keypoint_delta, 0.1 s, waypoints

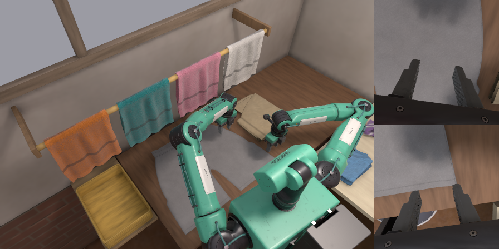R 388 1134 802, 0 100 0, 80 0 60, 44. L 156 1127 922, -1 100 -1, 80 1 60, 47. Base. Camera 1258, -3 76 65, 100 4 0

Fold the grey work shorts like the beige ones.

R498500501499500499500500499 L497501500502499501502500502 B500500500
